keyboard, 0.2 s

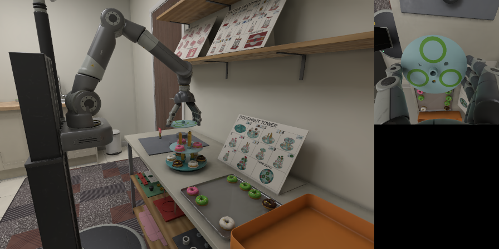R -15 249 1066, 0 100 1, 91 -1 42, 152, tips 0 -96 174, 30 74 179, 0 79 178, -30 74 179. Base. Camera 1246, 0 24 97, 100 0 0

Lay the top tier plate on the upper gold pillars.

> d8 f2 s31 e2 x15 thumb 0 -1 0 ring 0 -1 0
